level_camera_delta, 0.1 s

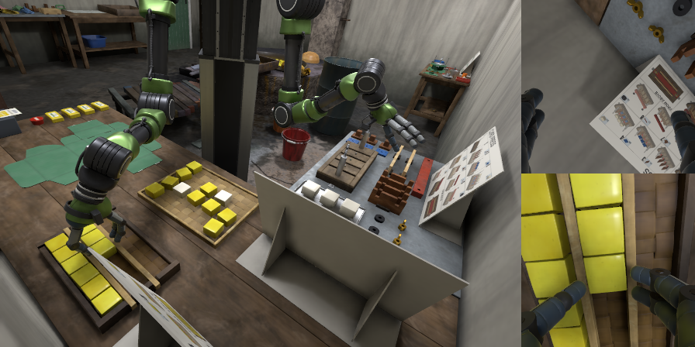R -342 564 422, 1 100 0, 60 0 80, 45, tips 0 -31 145, 12 31 147, -12 31 147. L 479 335 681, 60 56 -57, 20 59 79, 126, tips 0 75 145, 12 -74 147, -12 -74 147. Base. Camera 622, 6 58 81, 99 -11 0

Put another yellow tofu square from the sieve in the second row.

R543478523500501500502t500499500i500501500m500500500 L500500500i500500500m500500500 B500500500
